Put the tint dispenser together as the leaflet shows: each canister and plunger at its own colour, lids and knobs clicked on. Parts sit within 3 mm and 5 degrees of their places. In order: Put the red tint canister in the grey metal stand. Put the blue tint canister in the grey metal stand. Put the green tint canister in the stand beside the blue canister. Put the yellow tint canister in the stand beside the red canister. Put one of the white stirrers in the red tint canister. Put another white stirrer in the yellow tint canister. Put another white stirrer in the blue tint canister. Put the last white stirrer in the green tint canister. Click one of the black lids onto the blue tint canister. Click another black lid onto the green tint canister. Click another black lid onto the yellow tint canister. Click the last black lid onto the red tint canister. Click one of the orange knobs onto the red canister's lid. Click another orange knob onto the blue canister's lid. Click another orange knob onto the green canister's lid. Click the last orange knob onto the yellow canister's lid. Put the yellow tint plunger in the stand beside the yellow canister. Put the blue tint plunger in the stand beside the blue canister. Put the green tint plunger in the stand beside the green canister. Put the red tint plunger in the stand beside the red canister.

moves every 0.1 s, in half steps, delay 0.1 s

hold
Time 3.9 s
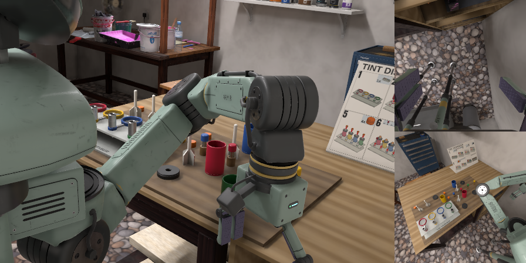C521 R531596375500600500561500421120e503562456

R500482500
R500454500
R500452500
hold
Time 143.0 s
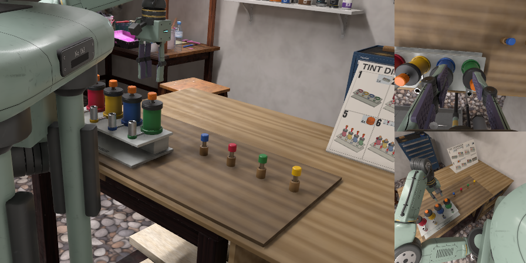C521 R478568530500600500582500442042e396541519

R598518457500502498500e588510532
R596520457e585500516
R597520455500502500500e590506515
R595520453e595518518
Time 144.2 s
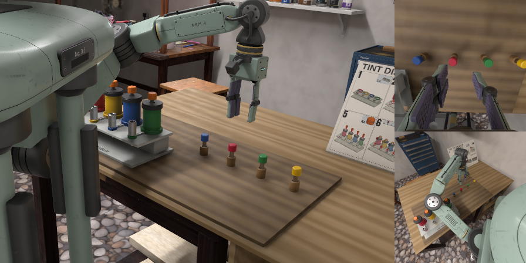C521 R540583499499600499579500439042e457549520

R585530445502502498500
R585532443
R581532444500502498500e573514453
R574532439e566512451
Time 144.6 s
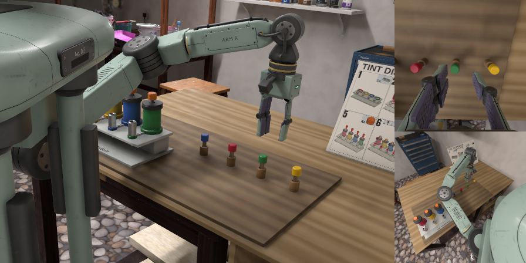C521 R558589487499600500579500438042e475553511

R565532437502502498500e562514449
R545526447e542514463
R525518461e524508479
R511508482
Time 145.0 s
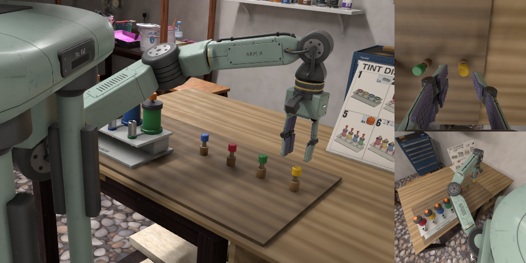C521 R568595475499600500578501437042e485555502

R503502493
hold
hold
R499510504
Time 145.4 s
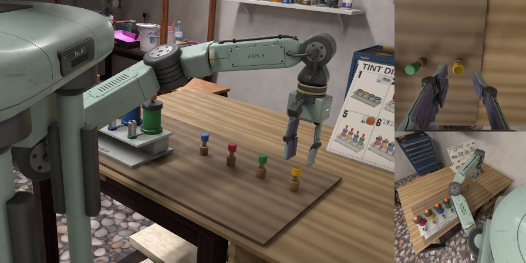C521 R568595474500600500578500437042e485555502

R497524505
R497534505
R498538500
R500532500
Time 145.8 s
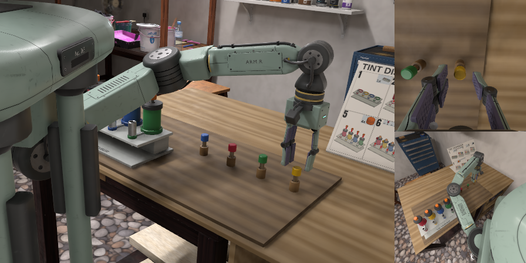C521 R568602475500600500578500437042e484558505

R500520502
hold
R500502500
R500500498500500500468
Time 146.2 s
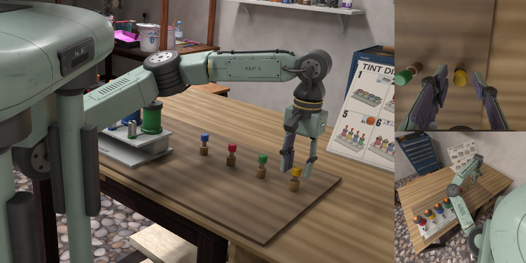C521 R568604475500600500578500437042e484560505

hold
R500500500
hold
hold
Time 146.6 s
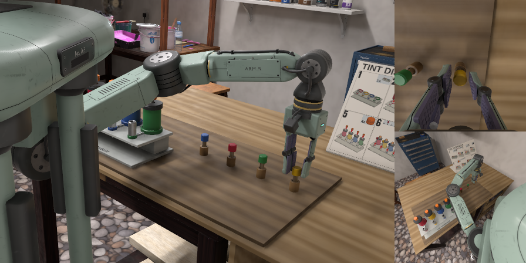C521 R568604475500600500578500437021e484560505

hold
hold
hold
R500498500
R500482500
